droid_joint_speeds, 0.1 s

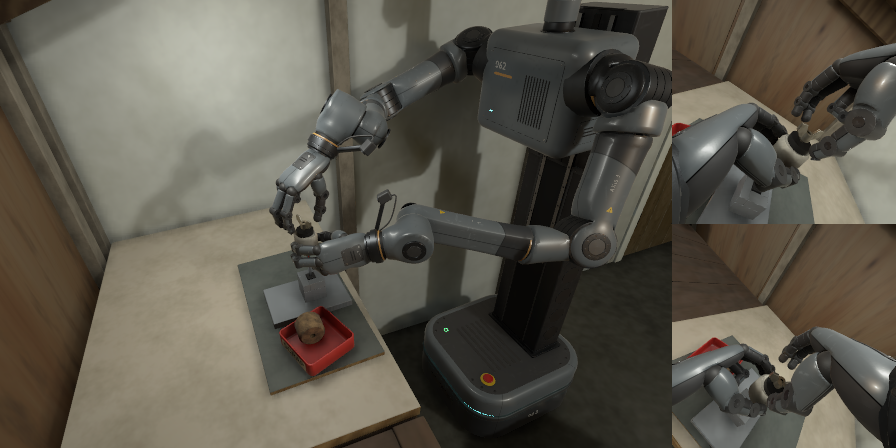R joints 65 21 -54 81 33 -73 51, 693 62 228, 9 3 -100, 97 24 9, 51, tips 16 13 124, 27 80 124, 6 80 125, -13 40 66. L joints 18 18 -22 95 25 -27 78, 692 65 170, 37 -88 -30, -92 -39 0, 38, tips 17 -17 123, 26 -71 124, 6 -71 125, -13 -41 58. Torso joints 673. Base. Camera 855 707 653, -28 -78 -55, -92 38 -6

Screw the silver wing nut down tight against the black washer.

[-0.12, 0.07, -0.03, 0.15, -0.30, 0.19, 0.14, 0.47, 0.000, 0.000, 0.000, 0.000, 0.000, 0.000, 0.000, 0.000, 0.000, 0.000, 0.000, 0.000, 0.00, 0.01, 0.00, 0.00, 0.01, 0.00, 0.00, 0.76, 0.000, 0.000, 0.000, 0.000, 0.000, 0.000, 0.000, 0.000, 0.000, 0.000, 0.000, 0.000, 0.000, 0.000, 0.000, 0.00]
